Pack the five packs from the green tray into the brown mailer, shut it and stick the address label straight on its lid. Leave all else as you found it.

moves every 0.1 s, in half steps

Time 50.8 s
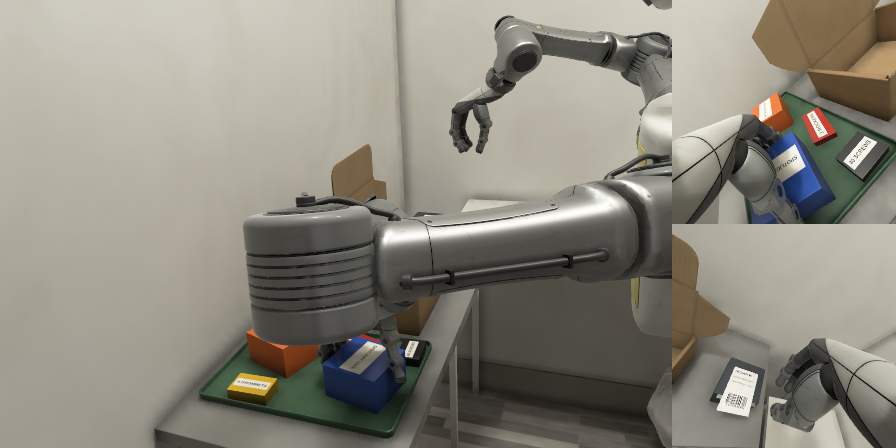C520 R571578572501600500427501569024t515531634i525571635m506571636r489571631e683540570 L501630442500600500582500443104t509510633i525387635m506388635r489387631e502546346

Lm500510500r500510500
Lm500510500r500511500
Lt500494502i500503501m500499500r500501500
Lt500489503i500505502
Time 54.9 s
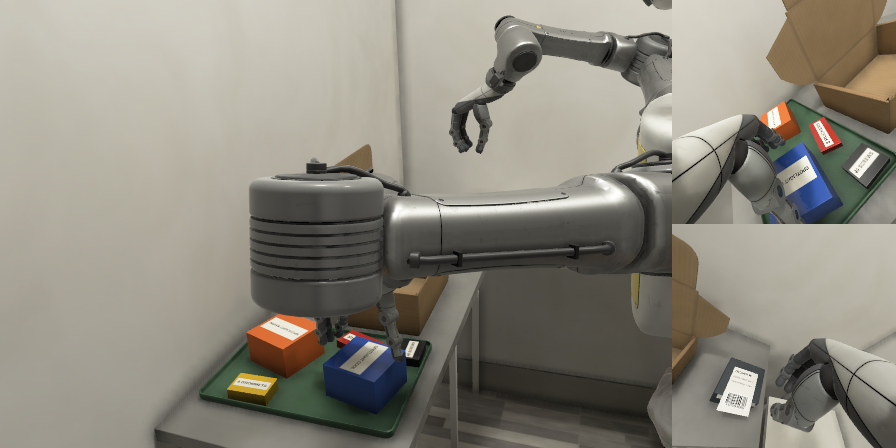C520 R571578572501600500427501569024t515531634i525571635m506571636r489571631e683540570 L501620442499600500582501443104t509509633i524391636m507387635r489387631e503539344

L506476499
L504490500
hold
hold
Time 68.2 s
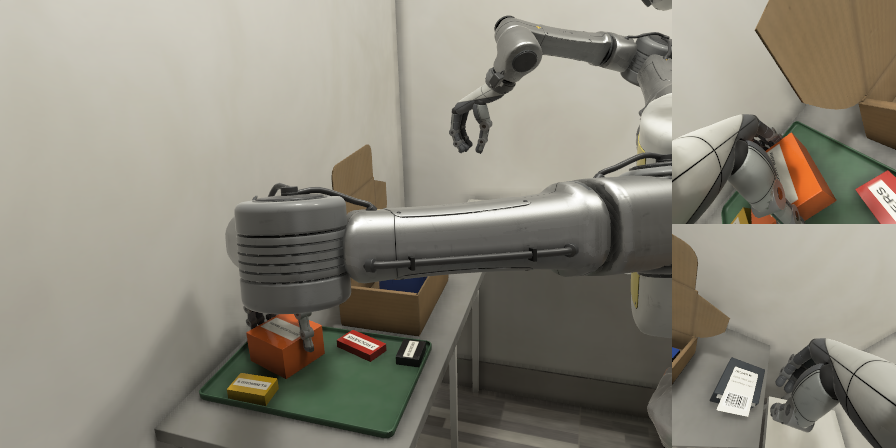C520 R571578572501600500427501569024t515531634i525571635m506571636r489571631e683540570 L468630469500600500573500432101t509509633i525391636m507392635r489392631e496548363

Lt500496501m500499500r500503500
Lt500490502i500499500m500498500
Lt500490502
Lt500490502i500504501m500501500
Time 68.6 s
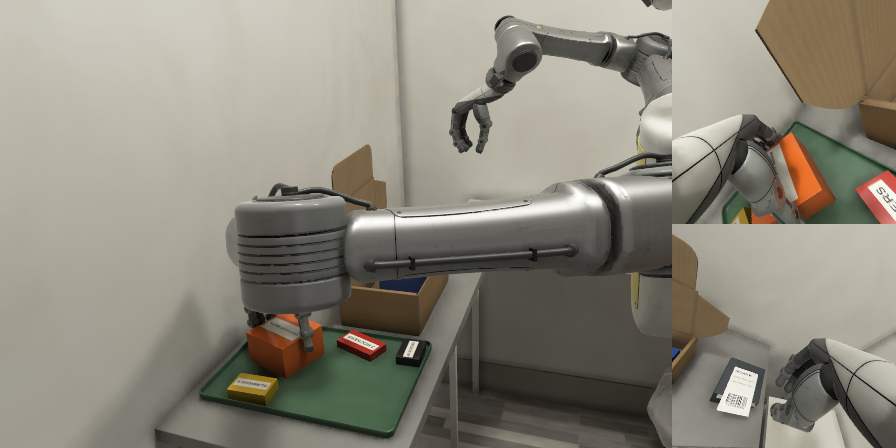C520 R571578572501600500427501569024t515531634i525571635m506571636r489571631e683540570 L468630469500600500573500432098t509506634i525391636m507394635r489395631e496548363

Lt500490501
Lt500489502i499504501m500502500
Lt500488502i499505501
L526500500t499488502i499506501
L525482498t500486502m500501500
L530462495499502498500t499485502
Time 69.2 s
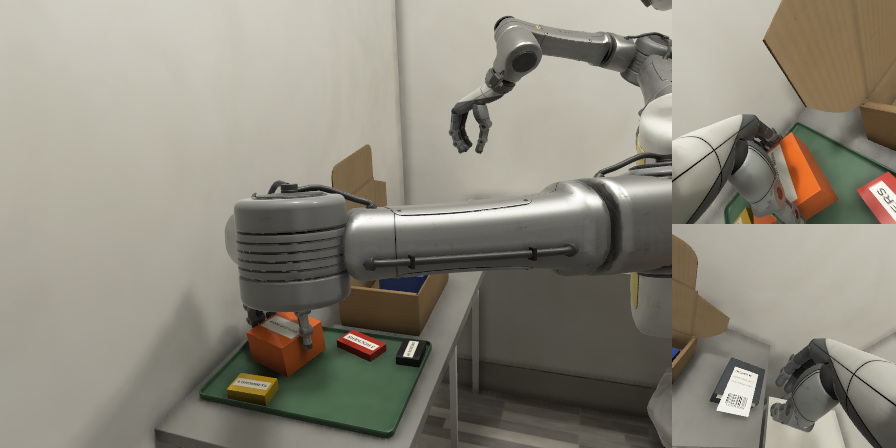C520 R571578572501600500427501569024t515531634i525571635m506571636r489571631e683540570 L468628469500600500573500432096t509505634i525391636m507395635r489395631e497547363

L550446483499500498500t499485502
L577442468499496498500t499486502
L596448457499494498500t499486502
L607458449499492498500t499486502e500490504
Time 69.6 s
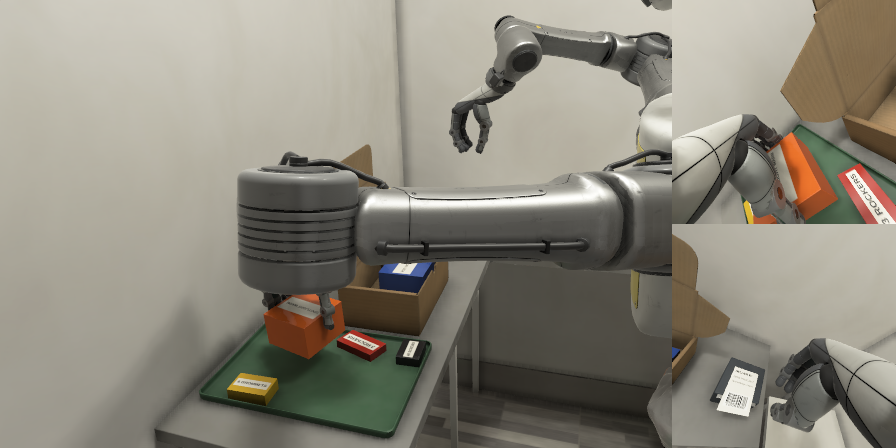C520 R571578572501600500427501569024t515531634i525571635m506571636r489571631e683540570 L480616462500600501578501437095t510505634i525391636m507396635r489395631e499540357

L608464446499492498500t499486502e501486506
L609466448499492498500t499486502
L614466459496492498500t499486502
L613466481496490498500t499486502
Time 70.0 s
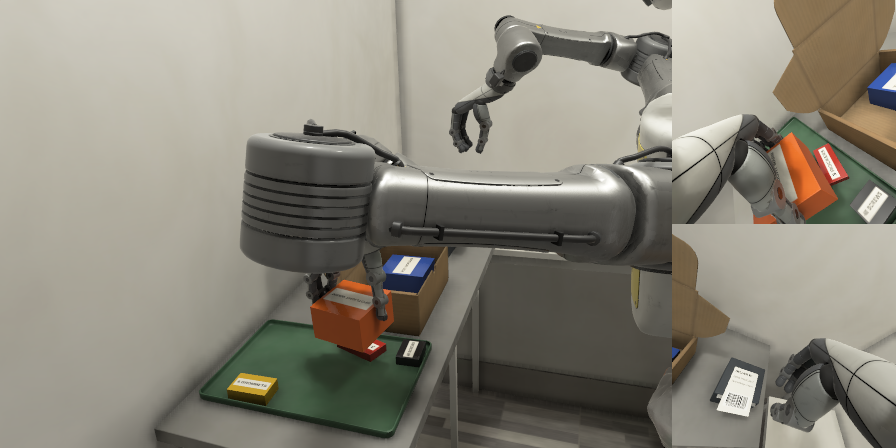C520 R571578572501600500427501569024t515531634i525571635m506571636r489571631e683540570 L498609453499600502581501442095t510505634i525391636m507396635r489395631e502533352

L595472528496486498500t499486502
L573482575498486497500t499486502i500506502
L550492606498488497500t499486502
L533498616497490499500t499486501
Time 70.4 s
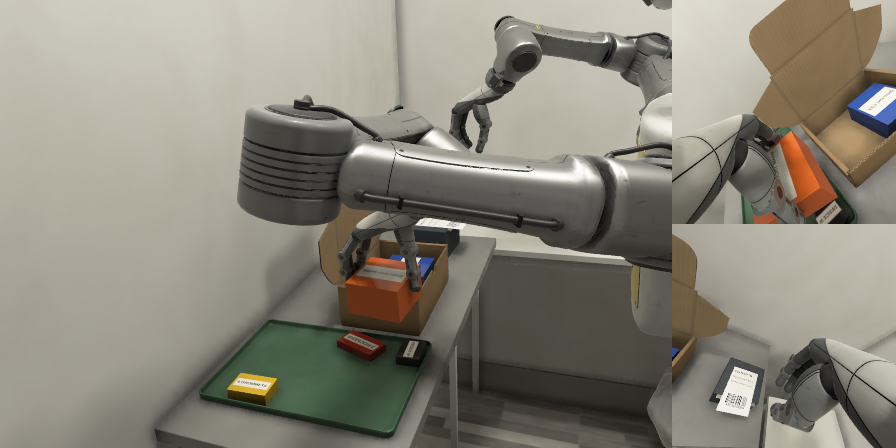C520 R571578572502600500427501569024t515531634i525571635m506571636r489571631e683540571 L512605465500600501587500450094t510503635i525391636m507396635r489395631e498530375

L523498615499490498500t498488501i499507502m500501500
L522498614500490500500t498489501i499508502
L521498609500490500500t498490501i499509502
L520498603503492501500t498489501
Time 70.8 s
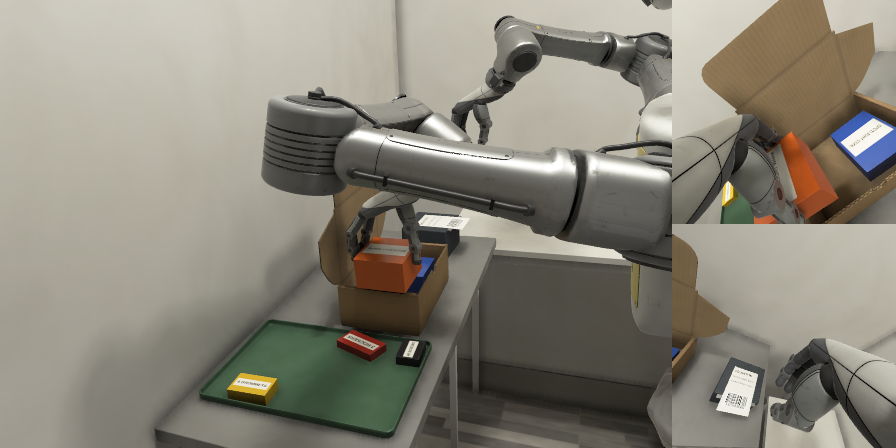C520 R571578572502600500427501569024t515531634i525571635m506571636r489571631e683540570 L516604492500600499591499458094t510504634i525391636m507396635r489395631e500531402

L515500580503492501500t498488502i499507502
L512500554t498486502i499505501
L509498525502498499500t498485502
L507498507t498486501
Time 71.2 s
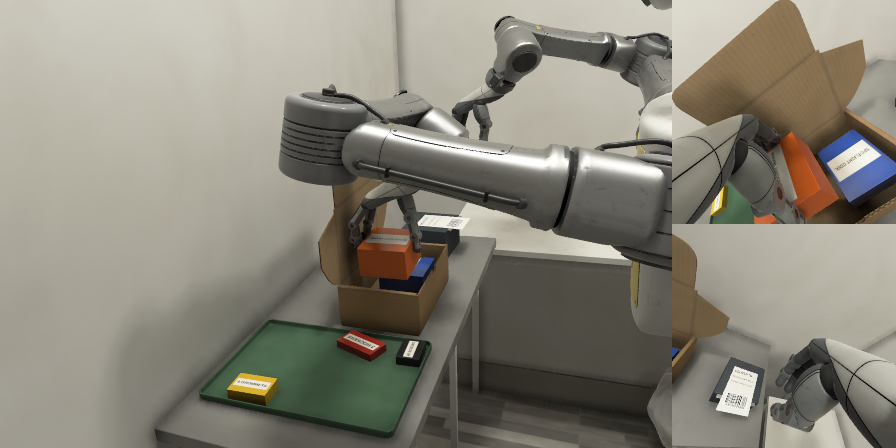C520 R571578572501600500427501569024t515531634i525571635m506571636r489571631e683540570 L517605502500600500592500460094t510504634i525391636m507396635r489395631e504532415

Lt498486501
Lt498487501
Lt498486502
Lt498486502
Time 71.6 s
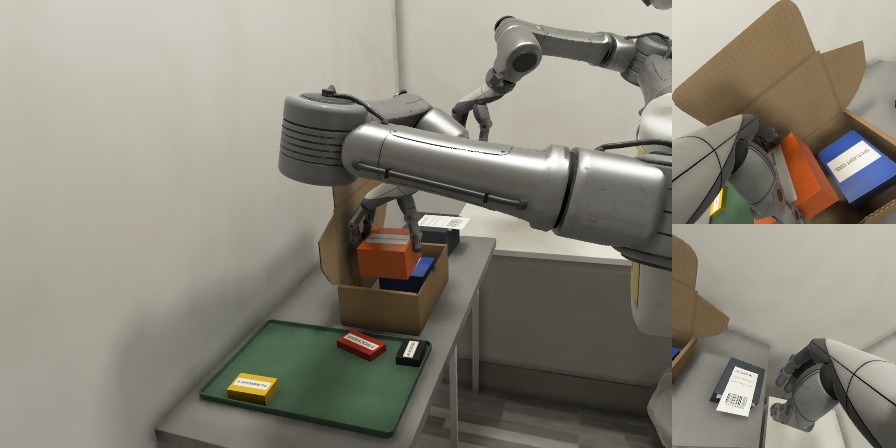C520 R571578572501600500427501569024t515531634i525571635m506571636r489571631e683540570 L517605502500600500592500460094t510505634i525392636m507396635r489395631e504532414

L508498497t498486502i500505501
Lt498485502
L509498499t498485502
Lt498486502
Lt498486502
Lt498485502
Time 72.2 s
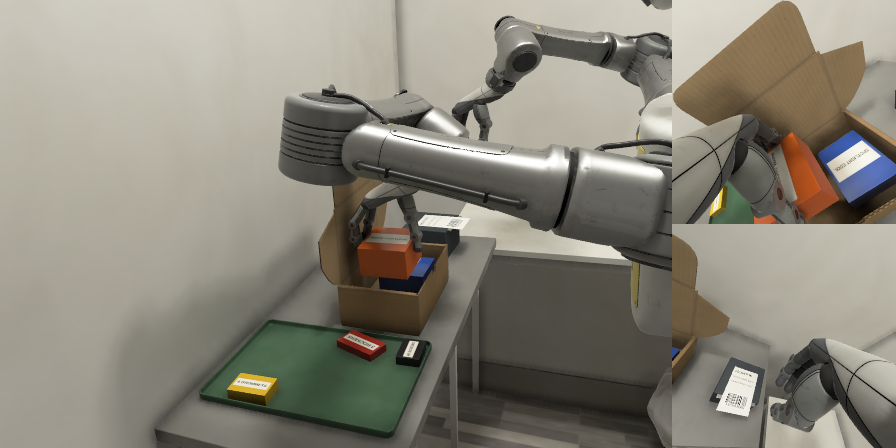C520 R571578572501600500427501569024t515531634i525571635m506571636r489571631e683540570 L517604502500600500592500460095t510505634i526392636m507396635r489395631e504532414

L508508497500498500500t498485502
L506522499500494500500t498485502i499505501
L507540500499492498500t498485502
L507556500t498485502
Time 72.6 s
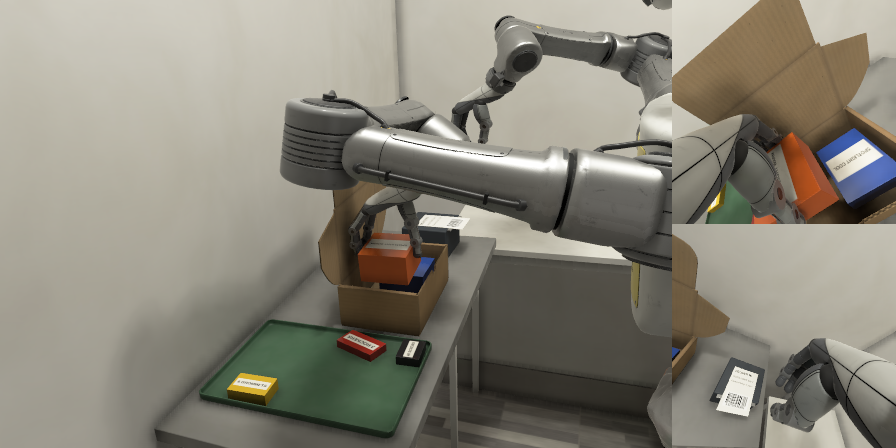C520 R571578572501600500427501569024t515531634i525571635m506571636r489571631e683540570 L517609502500600500593500463095t510505634i526392636m507396635r489395631e504535416

L506564499t498485502
L506566499t498485502
L508560497t498485502
L508550497t498485502
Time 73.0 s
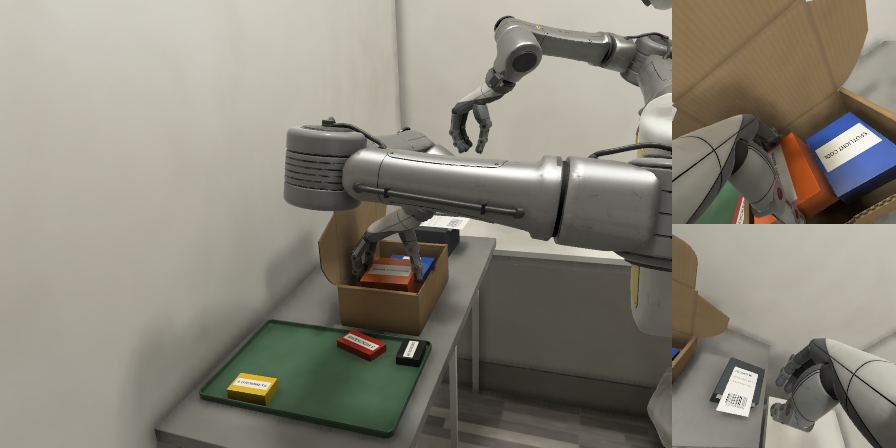C520 R571578572501600500427501569024t515531634i525571635m506571636r489571631e683540570 L517622502501600500593499464095t510505634i526392636m507396635r489395631e503543418

L508542497t498485502
L509532499t498485502
L508520497t498485502
L506508499t498485502
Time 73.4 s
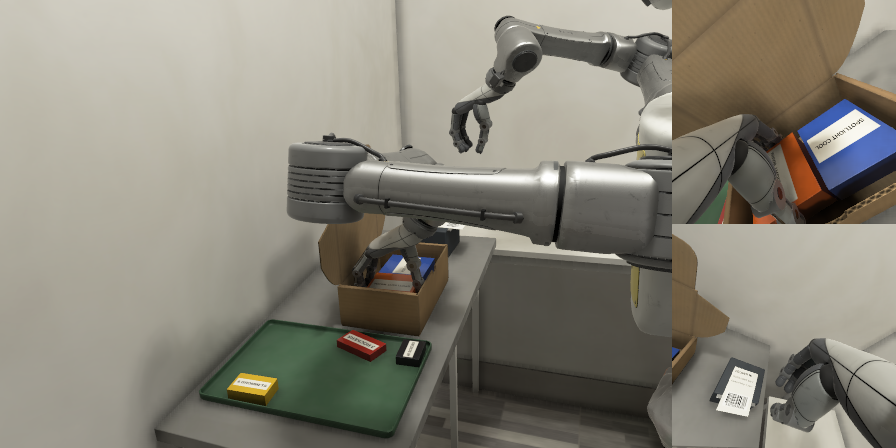C520 R571578572501600500427501569024t515531634i525571635m506571636r489571631e683540570 L517629502501600500593499464095t510505634i526392636m507396635r489395631e503547419

Lt498485502
Lt499485502
Lt499485502
Lt499493501i499502501
L508502497t500501500i500499500
L508490497m500499500r500499500
L506470499t500501500
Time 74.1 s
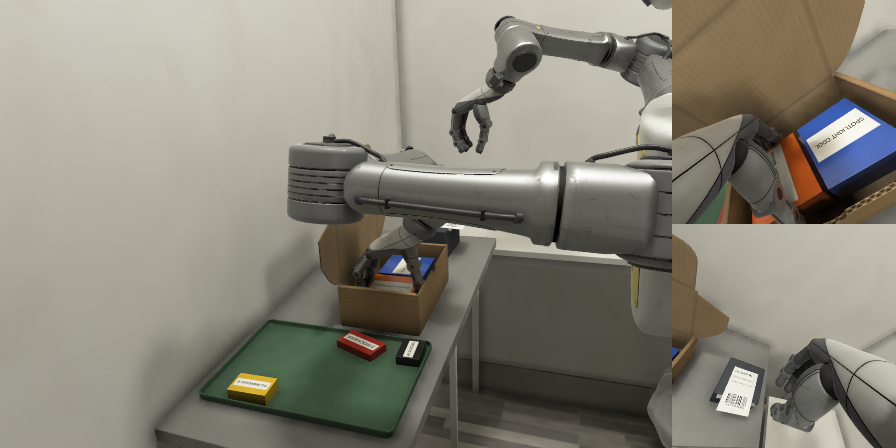C520 R571578572501600500427501569024t515531634i525571635m506571636r489571631e683540570 L517629502501600500593500464097t509507634i526391636m507396635r489395631e503547419

L506448499i500501500m500499500
L508434497m500499500r500499500
L508432497i500499500m500498500r500497500
L506444499i500495499m500495500r500496500
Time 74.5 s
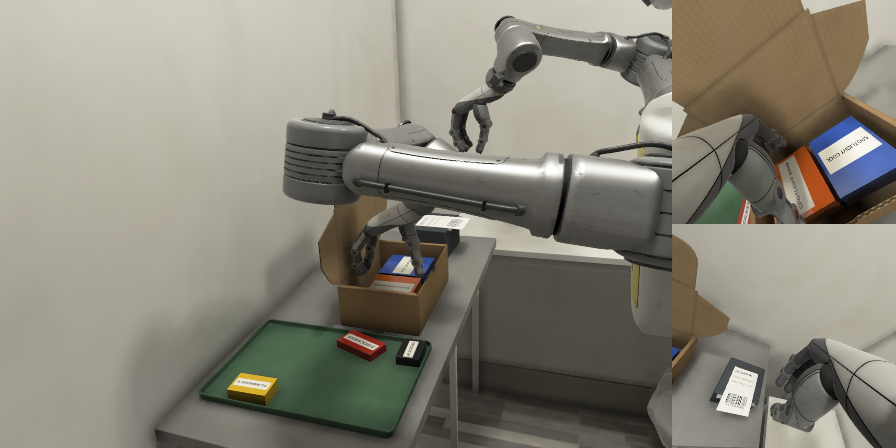C520 R571578572501600500427501569024t515531634i525571635m506571636r489571631e683540570 L517616502500600500593500464095t509507634i525395637m507395635r489393631e503539417

L507464500t500501500
L507484500i499498499
hold
hold
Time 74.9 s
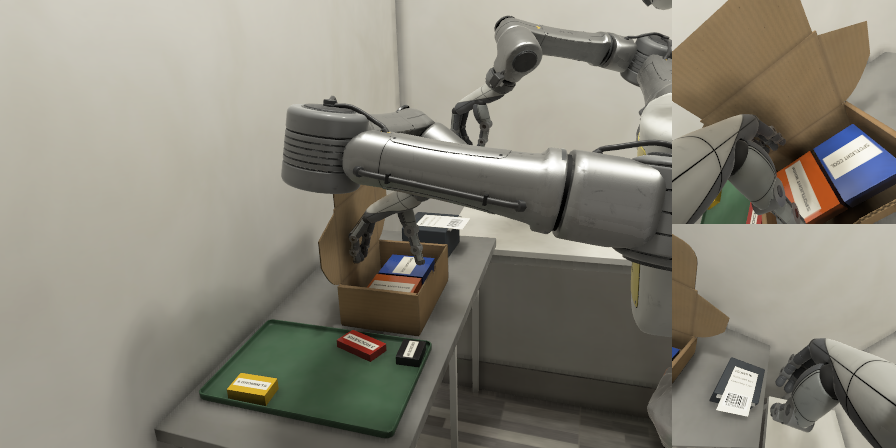C520 R571578572501600500427501569024t515531634i525571635m506571636r489571631e683540570 L517611502501600500593500464101t509508634i525391636m507391635r489390631e504536417

L509498487499490498500t500499500i500501500m500502500r500501500
L509496473499478498500t501495500i500504500m500505500r500505500
L512492459498464497500t501492500i500508500m500508500r500508500
L515488448494454494500t502490500i500510500m500510500r500510500
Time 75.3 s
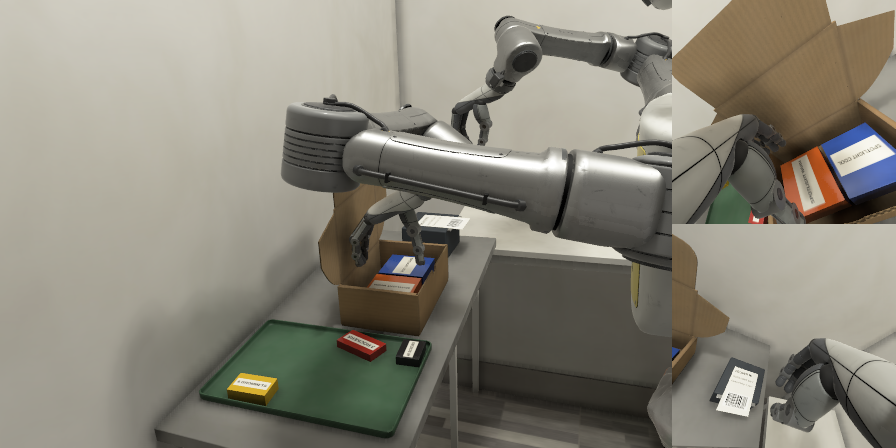C520 R571578572501600500427501569024t515531634i525571635m506571636r489571631e683540570 L517610497502600500598498478091t510503634i524396636m507395635r489395631e504535417

L517486440493448493500t502490500i500510500m500511500r500511500
L516488438493446493500t500499500i501500500m500501500r500506500e497510499
L516492438493444493500t500494500i500503500m500502500r500505500e504490502
L515494441493444493500t500499500i500501500m500502500r500501500e508480505
